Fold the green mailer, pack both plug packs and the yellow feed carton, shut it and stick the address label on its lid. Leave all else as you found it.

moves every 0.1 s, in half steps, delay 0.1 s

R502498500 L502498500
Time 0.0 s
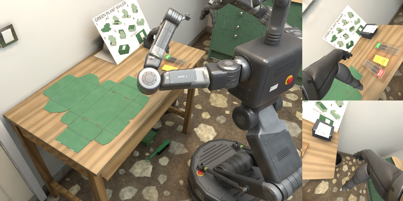C543 R583681615500600500447500585096t515488623i521606624m504606625r487607622l472604602e667667602 L508673534500600500553500416096t515512623i521394624m504394625r487393622l472396602e494663450

R502492500e508478499 L504492499e497510509
R504480497e520444497 L504480497e502514522
R504470497e525426494 L504470497e503516528
R504476499e519436493 L504476499e503518530
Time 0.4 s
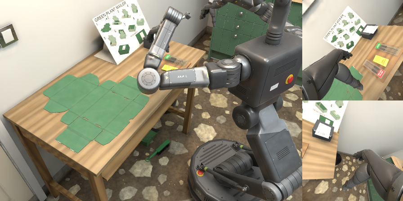C543 R583679615500600500447500585096t515488623i521606624m504606625r487607622l472604602e669662602 L508671534500600500553500415096t515512623i521394624m504394625r487393622l472396602e494665452

Re511464496 L502492500e502522526
R502500502 Le500520514
hold
hold
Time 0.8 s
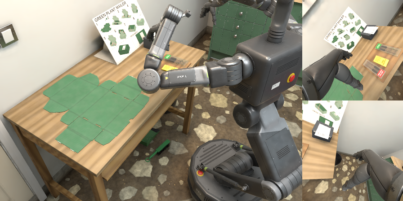C543 R583677615500600500447500585096t515488623i521606624m504606625r487607622l472604602e671654601 L508670534500600500553500416096t515512623i521394624m504394625r487393622l472396602e494668456

hold
hold
B499503502
B497510506
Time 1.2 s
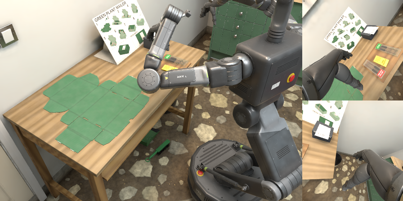C543 R583677615500600500447500585096t515488623i521606624m504606625r487607622l472604602e671654601 L508669534500600500553500416096t515512623i521394624m504394625r487393622l472396602e494668456

B495519512
B493527517
B490535522
B488542526
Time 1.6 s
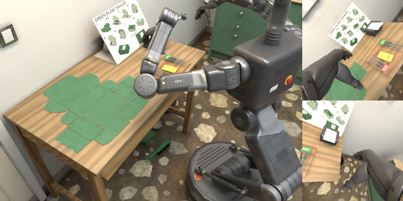C543 R572677607500600500443500582096t515488623i521606624m504606625r487607622l472604602e662654597 L501669522500600500557500418096t515512623i521394624m504394625r487393622l472396602e490668446

B487548530
B485552533
B483557536
B482560537
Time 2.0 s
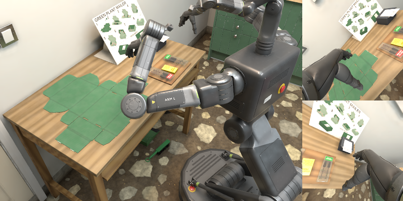C543 R545677584500600500436500577096t515488623i521606624m504606625r487607622l472604602e638653584 L483669493500600500564500423096t515512623i521394624m504394625r487393622l472396602e480668419

B482562539
B481562540
B481562540
B482561538
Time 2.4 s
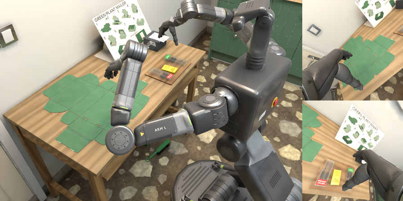C543 R516677552500600500427500569096t515488623i521606624m504606625r487607622l472604602e609653563 L464670454500600500573500432096t515512623i521394624m504394625r487393622l472396602e471668380

B484559537
B485555535
B485550531
B487544528
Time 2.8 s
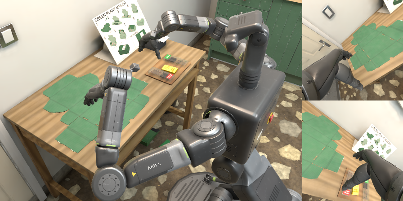C543 R492677519500600500420500560096t515488623i521606624m504606625r487607622l472604602e582654540 L451670416501600500580500440096t515512623i521394624m504394625r487393622l472396602e466668344

B489538524
B492530519
B494523514
B496514509
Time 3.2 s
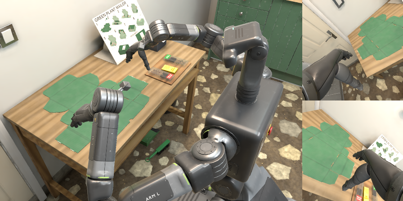C543 R479677498500600500416500555096t515488623i521606624m504606625r487607622l472604602e567654523 L446669393500600500584500445096t515512623i521394624m504394625r487393622l472396602e465668319

B498506504
hold
hold
hold
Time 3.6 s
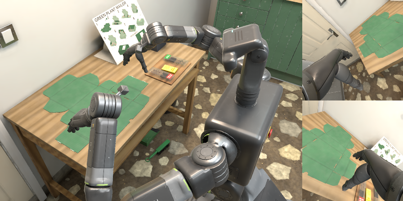C543 R478677495500600500416500554096t515488623i521606624m504606625r487607622l472604602e564654520 L445669389500600500584500446096t515512623i521394624m504394625r487393622l472396602e465668314

hold
hold
hold
hold
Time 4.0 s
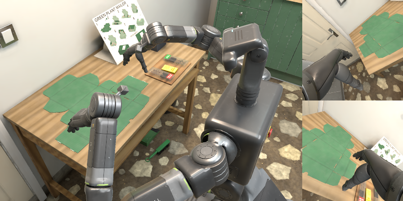C543 R477677495500600500416500554096t515488623i521606624m504606625r487607622l472604602e564654520 L445669389500600500584500446096t515512623i521394624m504394625r487393622l472396602e465668313

hold
Rt504502501i500502499
Rt531521502i501510496m500507499r500502499
Rt555551491i503526485m500518496r499512496l498504498
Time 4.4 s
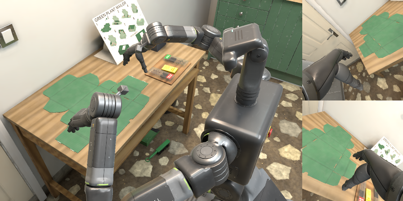C543 R477677495500600500416500554096t518489624i521606624m504607625r487607622l472604602e564654519 L445669389500600500584500446096t515512623i521394624m504394625r487393622l472396602e465668313

Rt553577471i505533477m500531489r497520491l494509493
Rt518586455i504527478m500536480r496531480l491515487
Rt488565462i503517483m501523485r496524483l491515485
Rt479535479i501507492m501511491
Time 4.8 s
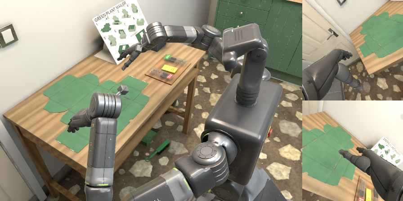C543 R477677495500600500416500554047t577579589i526639602m504645610r484635607l465614595e564654519 L445669389500600500584500446096t515512623i521394624m504394625r487393622l472396602e465668313

Rt485514493m500505495r499505494
Rt491505498m500504496r500503496l498503496
Ri500501499r500502497
R504500497498500500500t499501499i500501499r500501499
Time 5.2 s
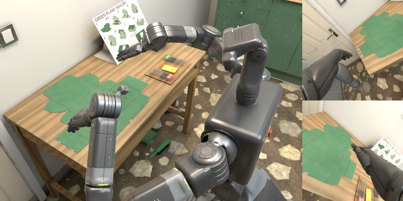C543 R477677495500600500416500554029t558602576i526641601m504653602r482645598l461620589e564654519 L445669389500600500584500446096t515512623i521394624m504394625r487393622l472396602e465668313

R507506495494500499500t499502499i500501498
R510514490487502496500t499501499i501502497
R516520485481504495500t500500499
R519524479474504492500
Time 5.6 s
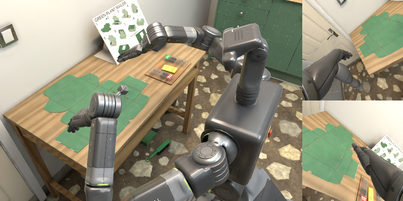C543 R478679493502600494416505554029t557603574i526640601m504653602r482645597l461620589e564655520 L445669389500600500584500446096t515512623i521394624m504394625r487393622l472396602e465668313

R522528472468504491500t499501500i500503496
R522528464462504490500t499501500e511520504
R523526455458504491500e511522504
R521522446452504492500t501500500e515524505
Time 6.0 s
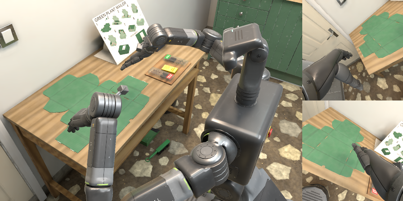C543 R482685486507596472418522554028t557604574i526641601m504653602r482645597l461620589e566659521 L445669389500600500584500446096t515512623i521394624m504394625r487393622l472396602e465668313

R517516436446506491500e513528504
R510502429438506494500t498500500e511526502
R502486420430506496500t497501500e508528501
R494470418425508499500t495502500e506528501
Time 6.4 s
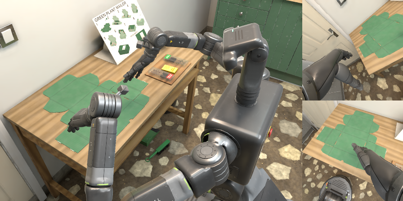C543 R485686472510578438422545543029t557603574i526641601m504653602r482645597l461620589e568663521 L445669389500600500584500446096t515512623i521394624m504394625r487393622l472396602e465668313

R484450418417512500500t494502500e504526499
R477432425413518499500t499500500e504528497
R469414440406522498500t503499500e504528497
R463402462402526495500e506530497
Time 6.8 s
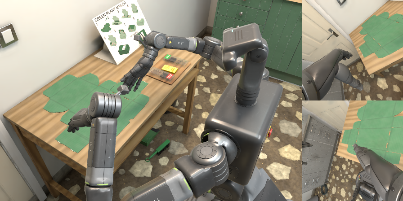C543 R481674455504532405425564519027t553605574i526641601m504653602r482645597l461620589e569669521 L445669389500600500584500446096t515512623i521394624m504394625r487393622l472396602e465668313

R456398489397530489500e506530497
R448396519394534484500e505532495
R441402549391538478500e505534495
R437418580390540472500e507534495
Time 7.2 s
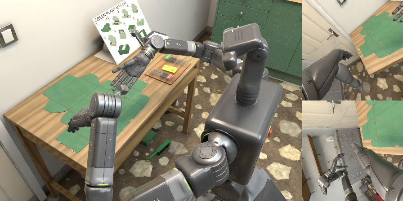C543 R471652454483464408432572485028t556604574i526641601m504653602r482645597l461620589e570674520 L445669389500600500584500446096t515512623i521394624m504394625r487393622l472396602e465668313

R434442609387542467500e507532495
R433472631386542463500e509530494
R434506649387544457500
R440544657388542452500
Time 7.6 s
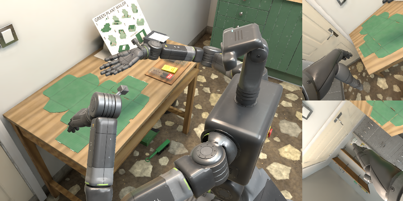C543 R456641478449421464439562450028t556604574i526641601m504653602r482645597l461620589e571680519 L445669389500600500584500446096t515512623i521394624m504394625r487393622l472396602e465668313

R452584655390542448500
R464618644391540444500
R480648629392540441500e511526492
R498666606396538441500e510530490
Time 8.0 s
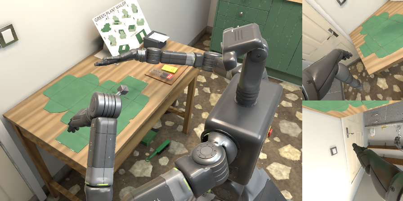C543 R445659510423447536441538429028t556604574i526641601m504653602r482645597l461620589e573687518 L445669389500600500584500446096t515512623i521394624m504394625r487393622l472396602e465668313

R516674582400534440500e510530490
R532660570405534443500e509522494
R547638559408534447500e510514496
R556608551413532452500e508506499
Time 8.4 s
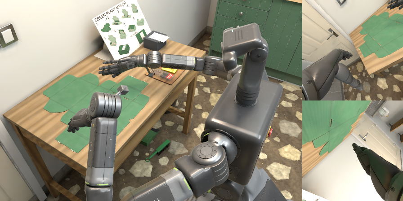C543 R448695528428514568433513427028t556604574i526641601m504653602r482645597l461620589e575692516 L445670389500600500584500446096t515512623i521394624m504394625r487393622l472396602e465668313

R562578540418530457500e507500503
R564550532423526463500e507496505
R562528520425522468500e505494505
R558508508431516475500e505492503
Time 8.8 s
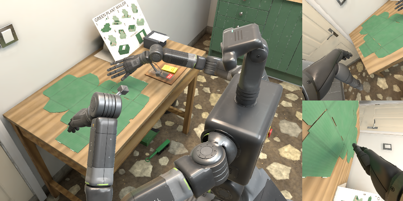C543 R461712536453568556421497439028t556604574i526641601m505653602r482645597l461620589e577693517 L445669389500600500584500446096t515512623i521394624m504394625r487393622l472396602e465668313

R555500499433512479500e505492503
R551490491440506482500e505494503
R546482484445502485500
R544476482451500486500
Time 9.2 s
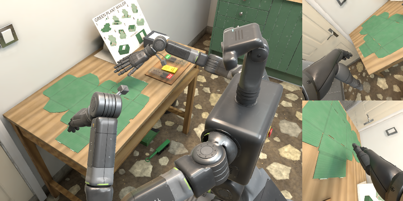C543 R472713534468592523416483448028t556604574i526641601m505653602r482645597l461620589e578691517 L445669389500600500584500446096t515512623i521394624m504394625r487393622l472396602e465668313

R540474483458498489500
R534472484464496492500
R530472485469496495500
R524476488475496496500
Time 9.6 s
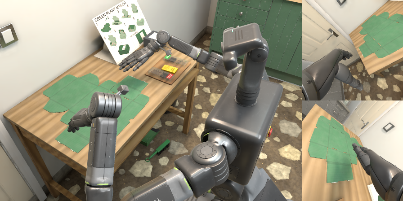C543 R479708529474596496415475453028t556604574i526641601m505653602r482645597l461620589e579690518 L445669389500600500584500446096t515512623i521394624m504394625r487393622l472396602e465668313

R520480488481496497500
R513484492487496498500
R508490497492498499500
hold
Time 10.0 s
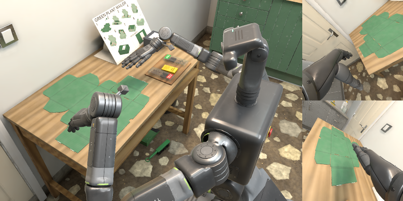C543 R483705527476596484416471454028t556604574i526641601m504653602r482645597l461620589e580689519 L445669389500600500584500446096t515512623i521394624m504394625r487393622l472396602e465668313

hold
R502498498
hold
Lt501500500i500499500
Lt520488503i501493497m500496500r500499500
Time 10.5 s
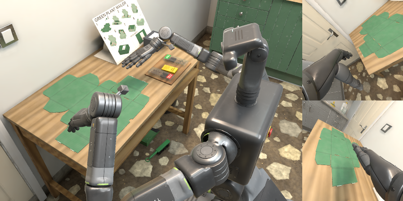C543 R483705527476595483416471454028t556604574i526641601m504653602r482645597l461620589e580689519 L445669389500600500584500446096t515512623i521394624m504394625r487393622l472396602e465668313

Lt550458495i502483492m500486497r499491497l499498499
Lt557429477i504469479m500466488r498484494l495492495
Lt532413458i504471478m500467485r496471483l491486489
Lt492424457m500473483l491486487
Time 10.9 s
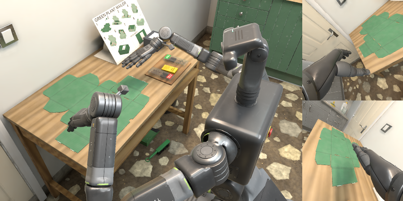C543 R483705527476596483416471454028t556604574i526641601m504653602r482645597l461620589e580689519 L445669389500600500584500446081t566473618i523378616m504376622r487384619l470393601e465668313

Li502491491r498486489
Li501495494m501492492r499492492l497496495
Lt491494498i501496495r499494493l498497496
R502502500 L496504503502506502500
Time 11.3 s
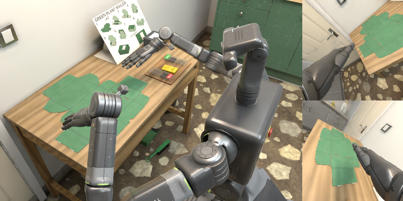C543 R483705527476596483416471454028t556604574i526641601m504653602r482645597l461620589e580689519 L445669389500600500584500446028t560398576i526361603m504348604r483360602l462381590e465668313

R504514499 L477532522507524503500i500499498l499497496
R504528497 L458560542513544504500t498499500i501496495
R504536497 L446578554515556505500t500500499
R502538498 L443580557517558507500
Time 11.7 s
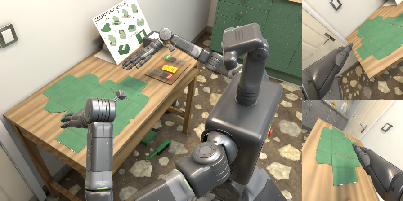C543 R483708527476595483416471454028t556604574i526641601m504653602r482645597l461620589e580691518 L441675394499600504575503434027t556396575i526362603m505346602r483356597l461381590e467672311

R502536500 L443580557517558507500i500496495
R502538500 L443578557517558507500
R502538500 L443578557517560507500
R502538500 L443578559517558507500
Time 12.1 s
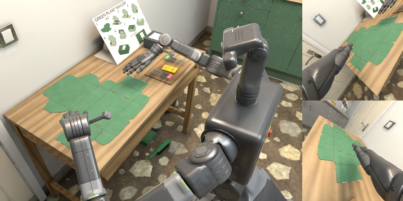C543 R483715527476596483416471454028t556604574i526641601m504653602r482645597l461620589e581694517 L430691405499599515544514411028t556396574i526360601m505346602r483356597l461380589e469682313

R502536500 L443580559517558507500
R502536500 L446582554517554507500
R504536499 L460590541513542506500
R504538499 L474602527509528505500
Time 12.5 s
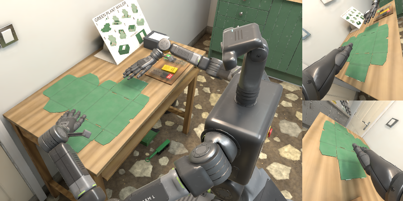C543 R483723527476596483416471454028t556604574i526641601m504653602r482645597l461620589e581697515 L418707417504597526506525403028t556396574i526359601m505346602r483356597l461380589e466691329

R504536497 L490612510503514504500
R502534498 L498606502
R502520498 L502568498
L500526498
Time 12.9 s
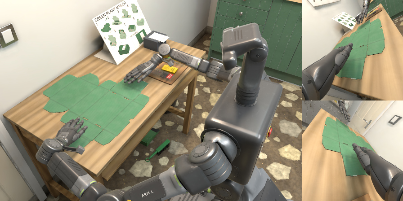C543 R483731527476595483416470454028t556604574i526641601m504653602r482645597l461620589e582700514 L415728421506596529493529405028t556396574i526359601m505346602r483356597l461380589e467698337

L500500498
hold
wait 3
R502494498 L502494498
hold
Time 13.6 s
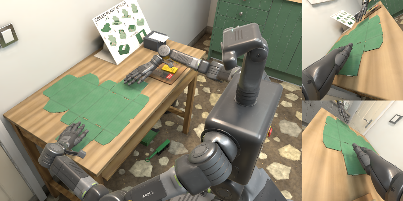C543 R484732527476596483416471454028t556604574i526641601m504653602r482645597l461620589e582700514 L415732420506596528493529404028t556396574i526359601m505346602r483356597l461380589e468700338

hold
R502498500
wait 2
R502510500 L502510500
R500528500 L500528500
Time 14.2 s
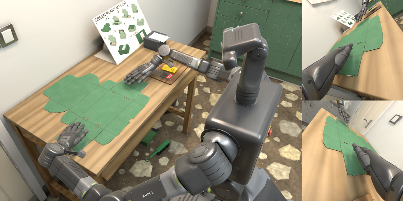C543 R484732527476596483416471454028t556604574i526641601m504653602r482645597l461620589e582700514 L415732420506596528493529404028t556396574i526359601m505346602r483356597l461380589e468699337

R498546500 L498544502
R496550501 L496548503
R498538498 L496538501l499498497
L500520498
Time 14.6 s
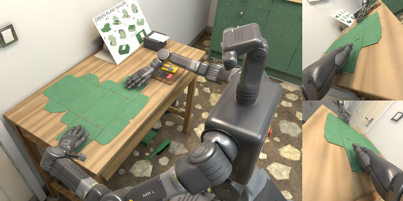C543 R483739527476595482416471454028t556604574i526641601m504653602r482645597l461620589e580703512 L414739421506596528493529404028t556396574i526359600m505346602r483356597l461380589e469702340

R502504498502502498500
Ri501502497 Li500498497m499500500
R500502500502500498500i501502497 L500500500i501498497
Ri501502496 Li501498496
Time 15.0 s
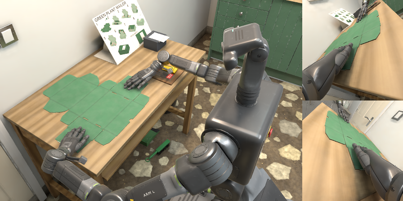C543 R483741527476595483416470455029t556604574i526642599m505654601r482645597l461620589e580703511 L414741421506595529493529405029t556396574i526358599m504346601r482356597l460380589e469702340

Ri500502496m499499502 Li501498496
R503502495i500502496 L504500497i501498496r500501502
R516504487i500502496m499499501r500499501 L517502491i501498496
R533506478i500501496m500496504 L531506480i501498495r500500501
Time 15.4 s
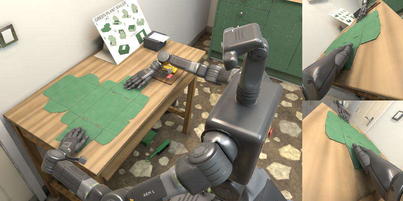C543 R483741527475595483416470454030t556604574i527643598m504655601r482645597l461620588e580703511 L414742421506595529493529405030t556396574i527357598m504345601r483355597l460380589e469703340

R555506464i501501495m501495505r500499501 L555506464e523512431
R573506453i501500498m502494506l500502497 L573504451i500500498r500500499
R584506447i500499502m503498501r500499501 L582502445i500501501m501502502r501501501l500498497
R586506445i500499503m503494505 L584502445i499502504r501500500l500497497
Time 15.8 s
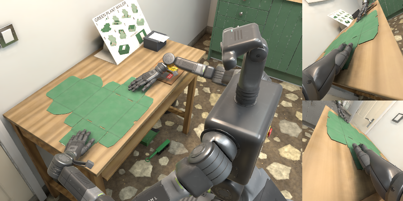C543 R491742522474595483416469455030t556604574i527644594m502654602r482645597l461621588e592706511 L422742415505595529494530405031t556396574i527356594m503344599r482354596l460379588e474705328

R584506445i500498503m503494505e597488499 L582502447m502503503r501502503l500497496
R584506445i500500501m503498500e595478500 L582502447i500501501m502504504r500502502l500497495
R584506445i500501500m503499499 L582502447i500500501m502504505r500503503
R580506448m503498499 L581502450m501504504l499498497
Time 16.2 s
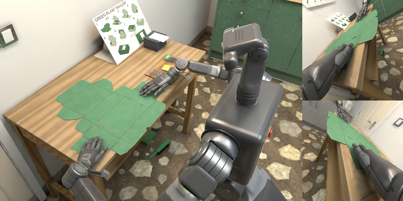C543 R507742512474595483416469455029t556604574i527643597m503654602r482645597l461620588e612705511 L438742405505595529494530405030t556396574i526357597m504345600r482354597l461378587e482704311

R565504456i500500499 L566502458
R546502470i500498501 L546502470498502498500m501504505l499498498
R524502484i500499500m501498502l499502497 L524504484m501504505
Ri500499501m501498503l499503496 L509504494r501502502
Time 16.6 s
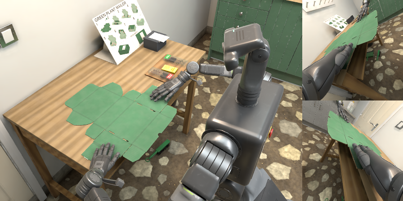C543 R520742503475595484416470455030t556604574i527644596m505654599r482646596l461621588e626700510 L451742397505595530493530405030t556396574i526356597m504346601r482355597l460378586e489699299

R504504497i500499502r501498502 Ll500499499
Ri500499502m500498503l499503496 Lm502505505
Rm500497504r501498503
R490484490501498496500i500499501r502498503l500502498 Lr501502503
